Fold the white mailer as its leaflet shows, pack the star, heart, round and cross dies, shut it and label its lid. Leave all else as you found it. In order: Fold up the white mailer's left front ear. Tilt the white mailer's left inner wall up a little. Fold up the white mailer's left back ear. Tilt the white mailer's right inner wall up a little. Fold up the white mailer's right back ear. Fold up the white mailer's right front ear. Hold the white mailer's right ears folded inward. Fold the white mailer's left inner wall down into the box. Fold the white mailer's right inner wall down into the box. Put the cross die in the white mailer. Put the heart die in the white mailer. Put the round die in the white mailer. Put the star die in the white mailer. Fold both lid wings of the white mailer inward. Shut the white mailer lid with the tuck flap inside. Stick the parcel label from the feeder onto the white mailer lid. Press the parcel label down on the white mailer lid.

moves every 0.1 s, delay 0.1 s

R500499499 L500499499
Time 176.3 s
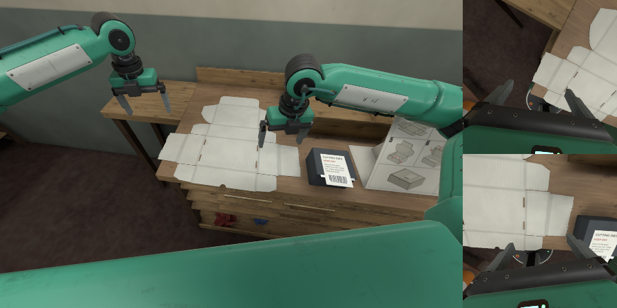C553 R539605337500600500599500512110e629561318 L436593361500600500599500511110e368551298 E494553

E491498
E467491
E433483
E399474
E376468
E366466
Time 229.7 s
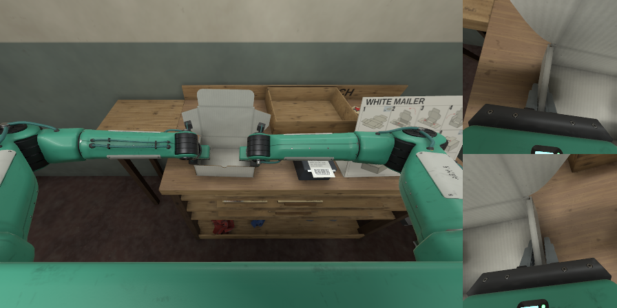C550 R522646363501588548600500497013e612582321 L469645365502587550600500497009e381574315 E500550

hold
hold
R502502503505501499515 L499497501502499501519
R501483503 L500484500
R499460500 L500459498e495481500
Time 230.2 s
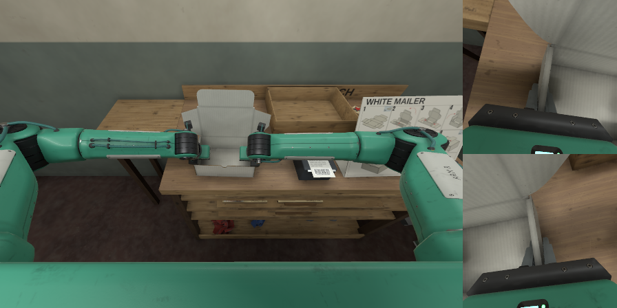C550 R523646362502588547600500496025e612582320 L469644365501587549600500497011e381574314 E500550

R501442492504500500540 L497441490502499500506e492471498
R515446484501504500540 L481445482498499500500e479470487
R531459481499509501524 L463461479493500500500e468476474
R546476481497513502500 L448477479490500500500e459482462
R556487481496515502500 L440487478488500500500e456486454
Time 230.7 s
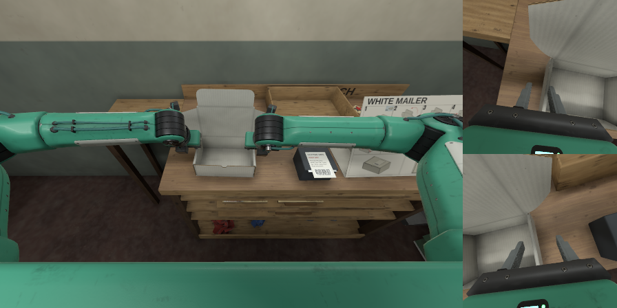C551 R529623357504587549599501490070e619570318 L461621358500588547600500498034e372561307 E500550

R561493480495517502500 L437491476487500500500e458491449
R561492479495517502500 L437490475488500500500e462493448
R560492479495517502500 L436490475488500501500
R560493478495516503500 L440492477488500501500
R560492479496516503500 L462495486492500500500
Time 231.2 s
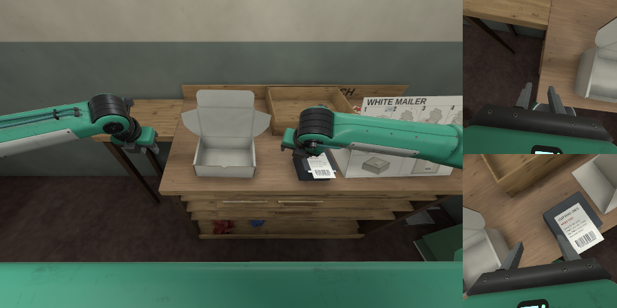C550 R560618347514591540592503461072e641566298 L429616346500596528600500498034e351557280 E500550

R560492479496517502500
R560492480495517502500
R560493479495517502500 L501500500
R559492479495517502500
R558491478495516502500
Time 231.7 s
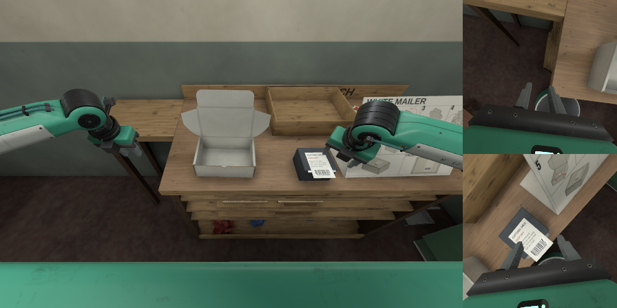C551 R591614337519594527576503435072e658562270 L419614343501598521600500498034e347556272 E500550

R558491478496516502500
R555492480496515502500
R534495487497510501500
R512498495
hold
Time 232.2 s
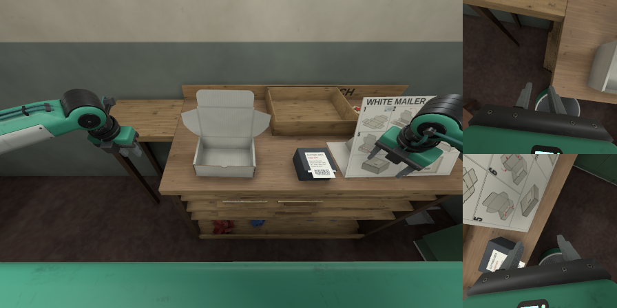C550 R618610328521597514557500418072e664558246 L419614343501598521600500498034e347556272 E500550

hold
R499499499
hold
L499499498
R500498498 L498499498
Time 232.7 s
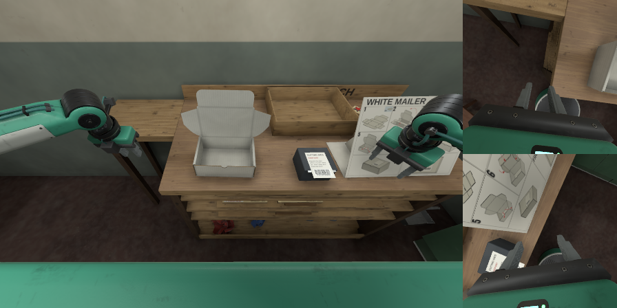C550 R619610328522597514556499417072e664558246 L419614343501598521600500498034e347556272 E500550

hold
hold
hold
hold
R500497499 L500497499
R500491499e500493501 L500491499e501490502
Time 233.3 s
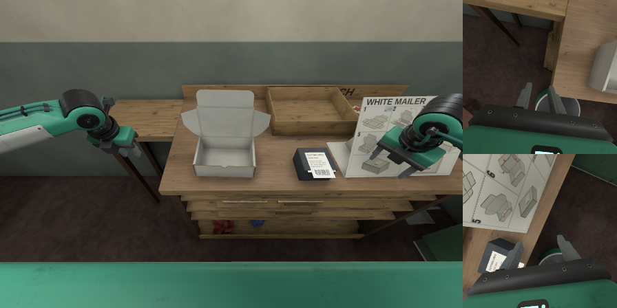C550 R619609327522597514556499417072e664558245 L419614343501598521600500498034e347556272 E500550

R500484499e500484501 L500484499e501482502
R500479499e500477501 L500478498e501477502
R499474499e500476502 L500475498e501476502
R499470499e500476502 L499470499e501475502
R500471499e500477501 L499471499e501475502
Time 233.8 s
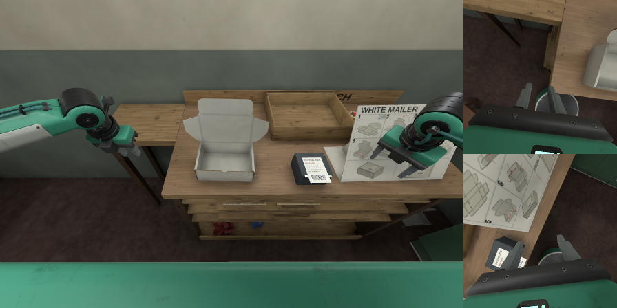C550 R619608327522597514556499417072e664559246 L419613343500598521600500498034e347557272 E500550

R500475499e500477501 L500475499e501477502
R500477499e500477501 L500477499e501478502
R500477499e500477502 L500478499e501477502
R500476499e500477502 L499477499e501477502
R499476499e500477502 L500476499e501477502
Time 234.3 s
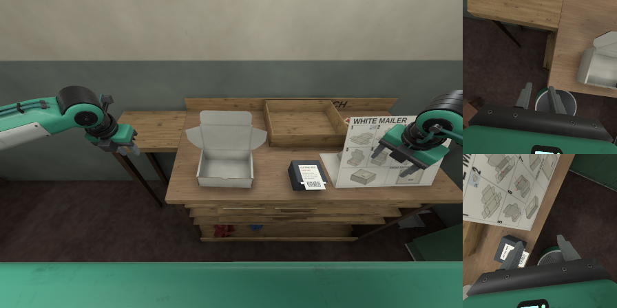C550 R619608327522597514556499417072e664559245 L419612343500598521600500498034e347556271 E500550

R499476499e500477502 L500476499e501477502
R500477499e500477501 L500476499e501477502
R500477499e500477501 L499477499e501477502
R500480499e500478501 L499480499e501477502
R499485499e500480501 L500485499e501481502
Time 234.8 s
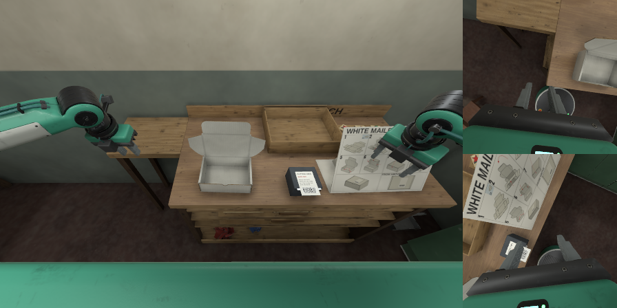C550 R619608327522597514556500417072e664559245 L419613343500598521600500498034e347557271 E500550

R500491499e500489501 L500491498e501489503
hold
hold
hold
hold
R499499498 E498500
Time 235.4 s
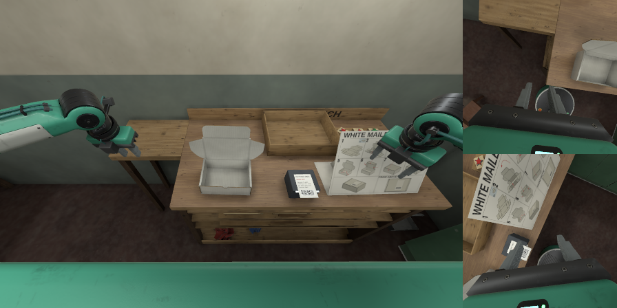C550 R619609327522597514556500417072e664558245 L419614342500598521600500498034e347555271 E500550

E482500
E453500
E418500
E391500
E379500
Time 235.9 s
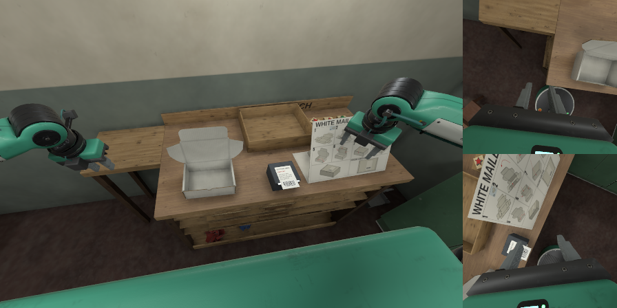C550 R596609350518597518572499431072e657558279 L397614322496598520598500519034e341555238 E488550

E387500
E412500
E447500
hold
hold
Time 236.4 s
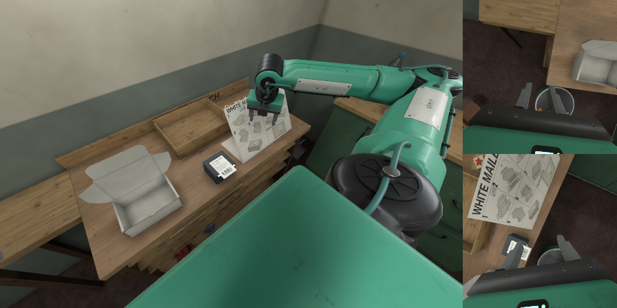C550 R529609380507597525596499473072e616558346 L366614262487598516578500563034e357555161 E460550

hold
hold
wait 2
B500499501
B499494506
B498486514
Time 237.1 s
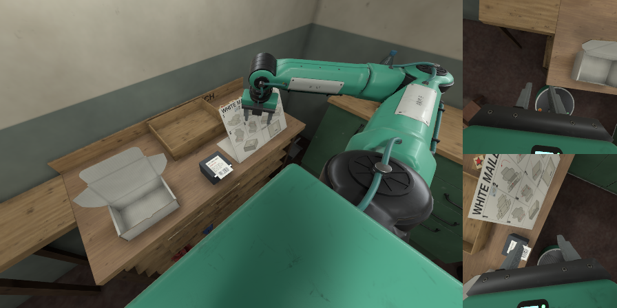C550 R526609380507597525597499475072e614558348 L366614260487598516577500564034e358555159 E459550

L502499500 B497477523
R504500501 B496468532
B495460540
B494452547
B493446554
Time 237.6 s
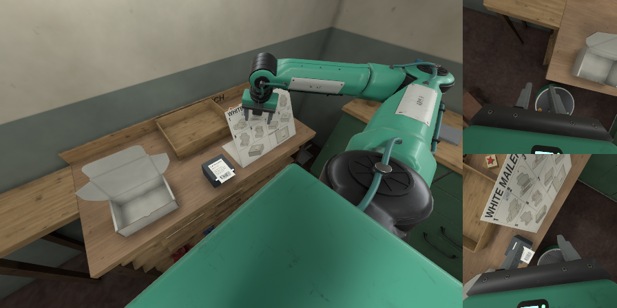C550 R526609380507597525597499475072e615558346 L366614260487598516577500564034e355556161 E459550

B493440560
B494436564
B494432567
L501499501 B493430570
B493429572
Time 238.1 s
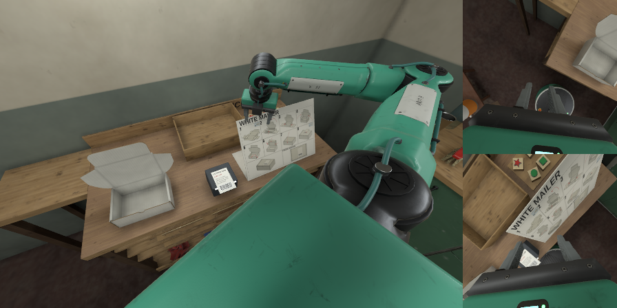C550 R526609381507597525597499475072e614558344 L365614260487598516577500564034e353556161 E459550

B493429571
B493430569
B493433567
B494437564
B494441559
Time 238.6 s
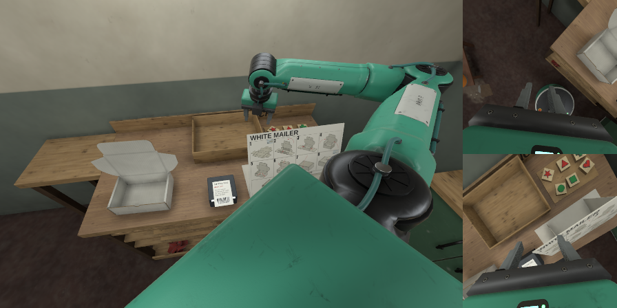C550 R526609380507597525597500475072e613558344 L365614260487598516577500564034e353556161 E459550

B494447553
B494453547
B495461539
B496469531
B497478523
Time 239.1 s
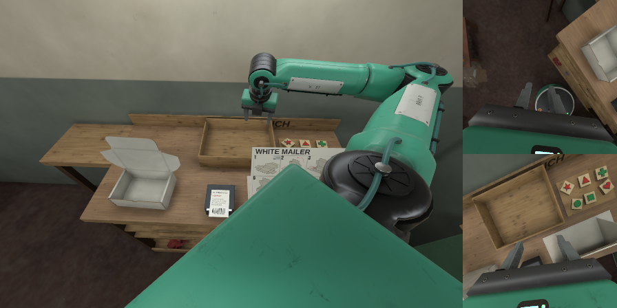C550 R526609380507597525597500475072e613558346 L365614260486598516577500564034e355556159 E459550

B498487514
hold
hold
hold
hold
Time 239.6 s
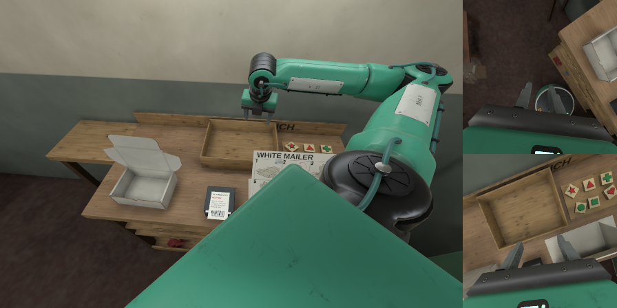C550 R526609380507597525597499475072e614558349 L365614260487598516577500564034e358556159 E459550

hold
R526511507500499500500
R549522514
R560526516501499500500
R559525516502498500500
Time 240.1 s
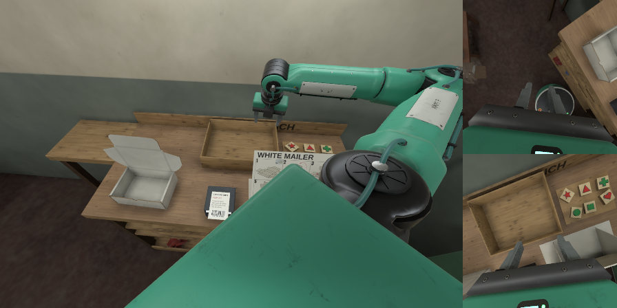C550 R539615384507597525597499476072e621556341 L366614260487598516577500564034e358555158 E459550

R558525516
R558526517501498500500e519491468
R558526517e516493471
R558525517501499500500e513494475
R559525516501499500500e509493481
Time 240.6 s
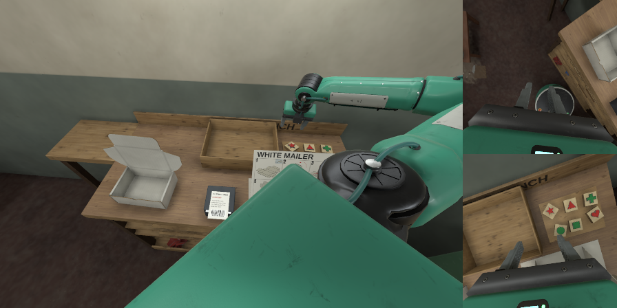C550 R569629394506596527598500479072e634550322 L365613260487598516577500564034e358555159 E459550

R558526516501498500500e506493487
R558526516501498500500e504496491
R557528515501498500500e502499495
R556530514e500501500
R555532512501499500500e498503505
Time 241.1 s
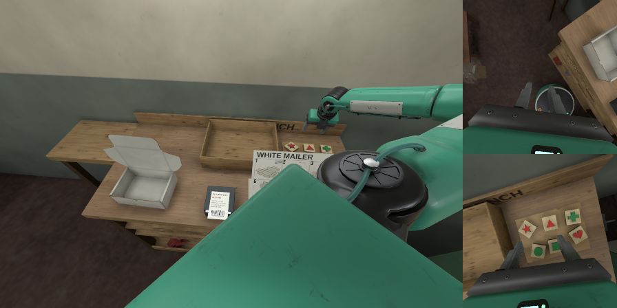C550 R600645403504596528598500482072e637548315 L365614260487598516577500564034e358555159 E459550

R552536509e496505510
R550540505e494509515
R548543504e492511518
R544541502
R527525501
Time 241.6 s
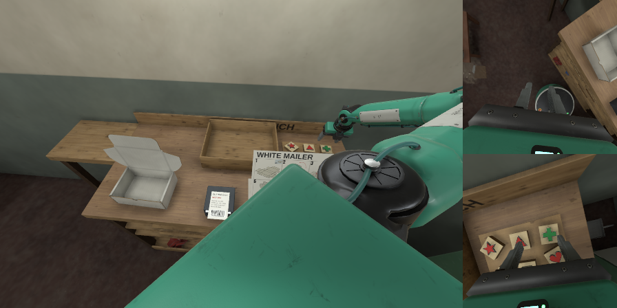C550 R627666408504596528599501483072e634552321 L365614260487598516577500564034e358556159 E459550

R509508500
R500499498
hold
hold
hold
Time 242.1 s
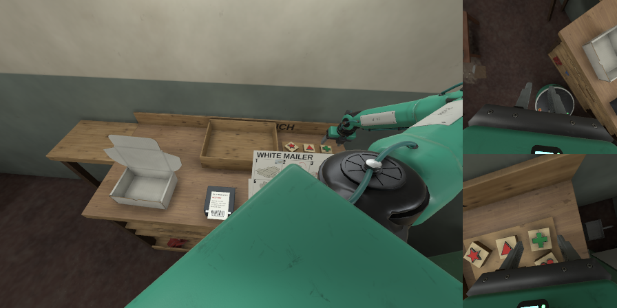C550 R632671408504596529599500483072e633554324 L365614260487598516577500564034e358556159 E459550

hold
R498499499
hold
R499498499
hold
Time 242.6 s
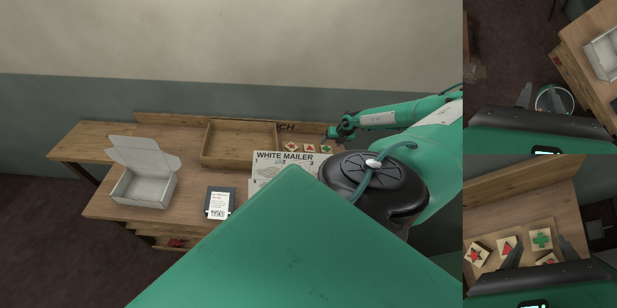C550 R631671408504596528599500483072e633554325 L365614260487598516577500564034e358556159 E459550

hold
R501514499500501499500
R501528498
R500530499
R500522499501501500479
R501511499
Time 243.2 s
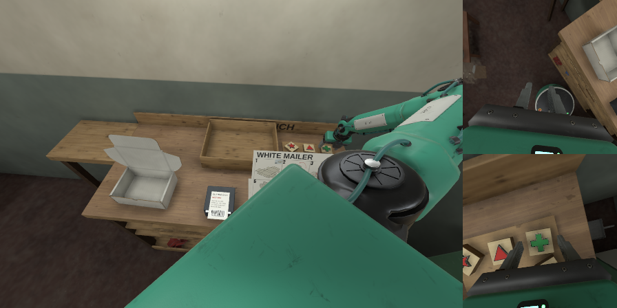C550 R631680408505596528598500482072e628556331 L365614260487598516577500564034e358556159 E459550

hold
R501499498500500500493
R499494499
R496472499
R491449498
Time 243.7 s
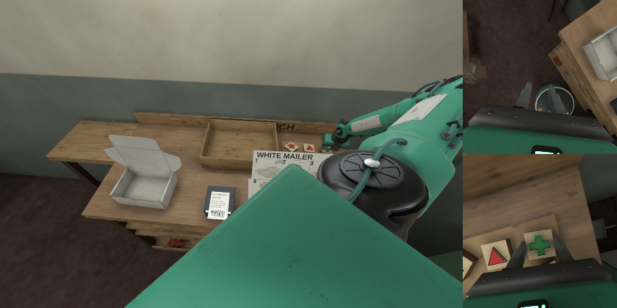C550 R631683408505596529598500482055e627557333 L365614260487598516577500564034e358556159 E459550

R472447495
R451460494500499500500e509490483
R437474495
R433482496
R432486496
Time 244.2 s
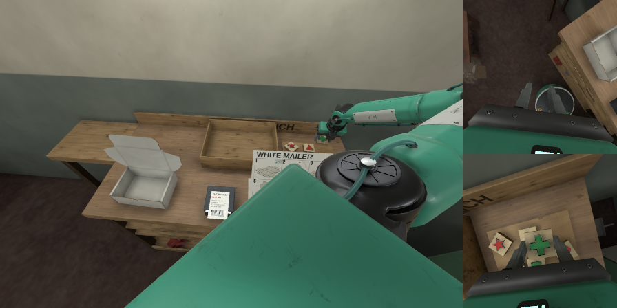C550 R613661407506596529598499482055e634550323 L365614260487598516577500564034e358556160 E459550

R433488495
R433489494e491511517
R432490494500499501500
R432492495
R432495496500499500500
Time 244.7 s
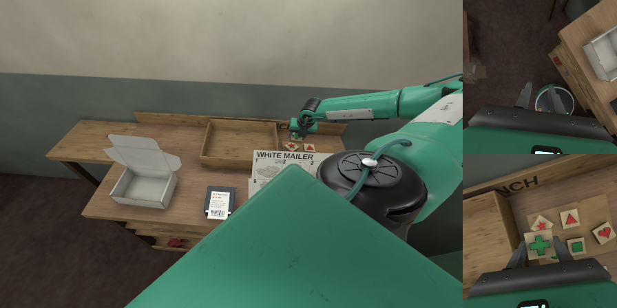C550 R577655404505596529598500483055e629553330 L365613260487598516577500564034e358555159 E459550

R432497497
R432498497
R433498495500499500500
R432498492e459513537
R433499487
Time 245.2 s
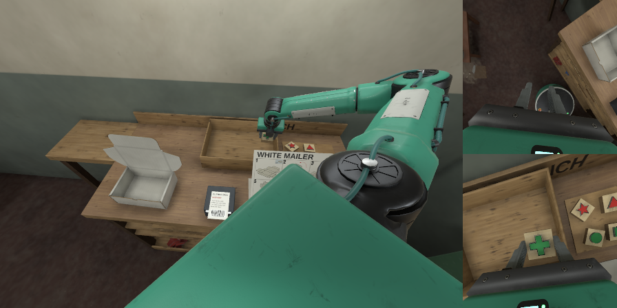C550 R541654402505596529599499484055e614561348 L365613260487598516577500564034e358555159 E459550

R435499482
R438501472500499501500
R442501466
R447501459500499500500
R450501454500499500500e454512519
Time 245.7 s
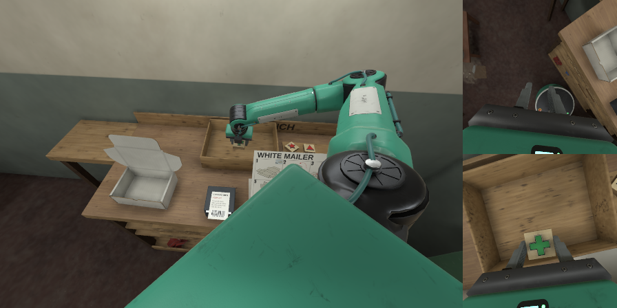C550 R508655391504596529599500485055e592568363 L366614260487598516577500564034e358555158 E459550

R455502449e454512516
R458502446e453515513
R461503443e450518510
R461503444500499500500e446518508
R457503448
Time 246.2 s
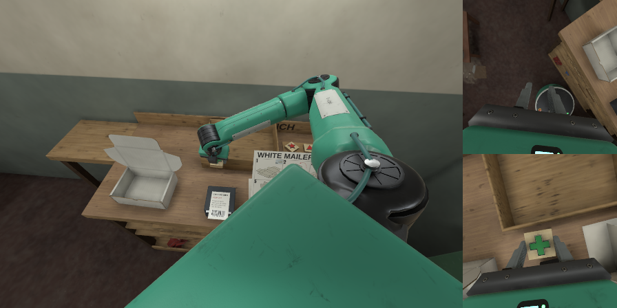C550 R484656364504596529599500486055e568576371 L366614260487598516577500564034e358555159 E459550

R452503454
R444503468499499500500
R438504482
R435504498
R435504509
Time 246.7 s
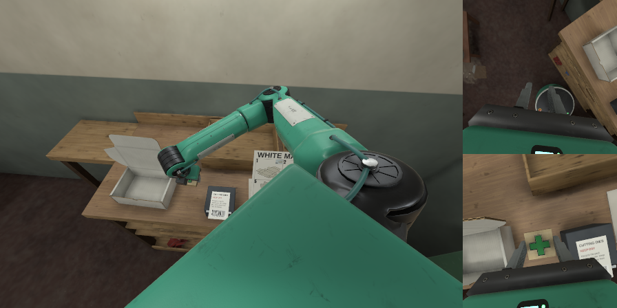C550 R457659344505596529599499487055e535585370 L366614260487598516577500564034e359555159 E459550

R436504515
R436503517
R435503518
R435503519
R435504519
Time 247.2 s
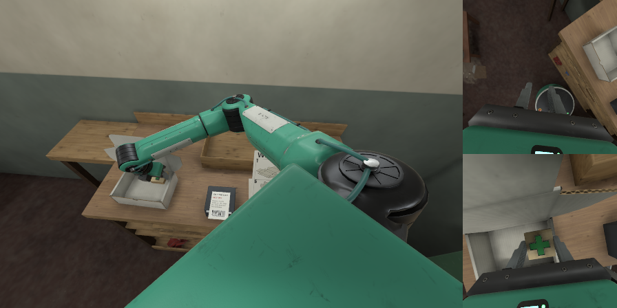C550 R422661350505596528599499487055e506587361 L366614259487598516577500564034e359555158 E459550

R440503517
R464501511
R489499506
R502499504
hold
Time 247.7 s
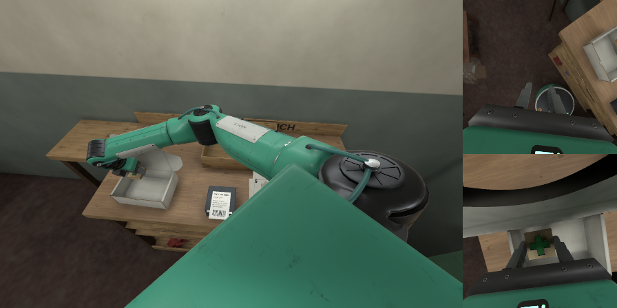C550 R398663356505596529599499487055e487587349 L366614260487598516577500564034e360555159 E459550

R502503501
R501525500
R502548500500499501500
R504551501
R503538502501499501512
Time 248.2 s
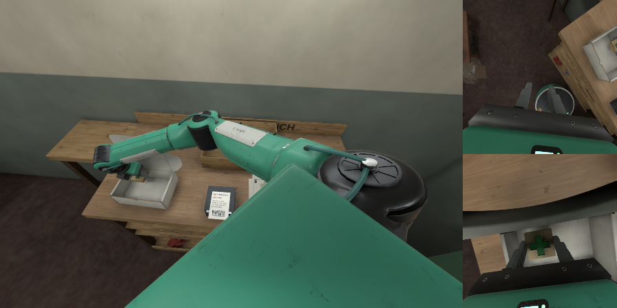C550 R398674356504596529599500488055e485592346 L366614260487598516577500564034e359555159 E459550

R503519501
R502505500
R502499500500500500500
R502495499
R501471497
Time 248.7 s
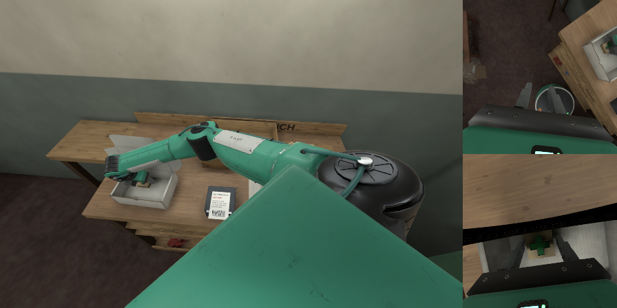C550 R398684357503596529599500488067e484597342 L366614260487598516577500564034e359555159 E459550

R503446495500500500505
R516440492
R533451489499501500500
R551471487499502500500e543490532
R564487485499502500500e550501529
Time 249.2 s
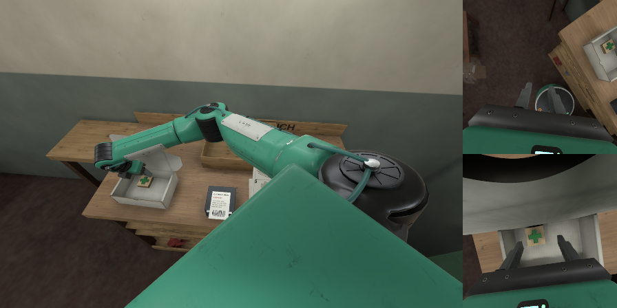C550 R405663354503596529599500488072e493586354 L366614260487598516577500564034e359555159 E459550

R570496484499502500500e554503526
R570497484498502500500
R570498484498502499500
R571498485499502499500
R572497491499502499500
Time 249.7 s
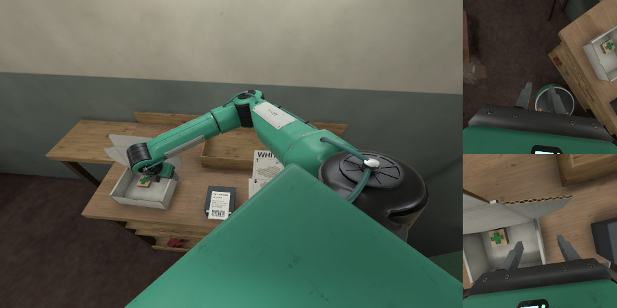C550 R438658346503596527599501485072e521586367 L366614259487598516577500564034e359555158 E459550

R571497500498503500500
R568497516499507500500
R563497530499511499500
R555496543499513499500
R548496551500514499500
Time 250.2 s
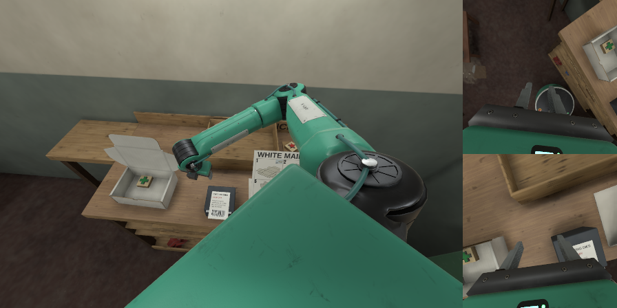C550 R473657350506597525597501475072e554582372 L366614260487598516577500564034e358555158 E459550

R544496554500514500500
R544496554500513500500
R547496551500513500500
R551496547500514500500e537483489
R557496540501514500500
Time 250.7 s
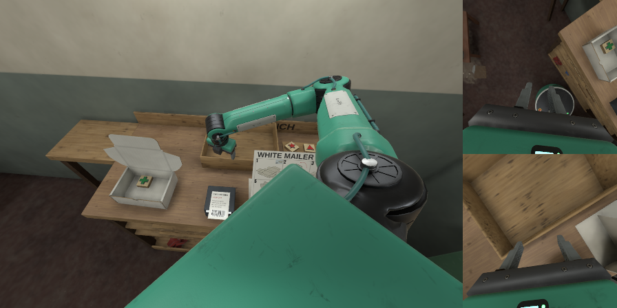C550 R497655378512597522588500452072e580574367 L366614260487598516577500564034e359555158 E459550

R560496533501514500500
R565497524500515500500
R568498516500515500500
R569498507500514499500
R570499499500513499500
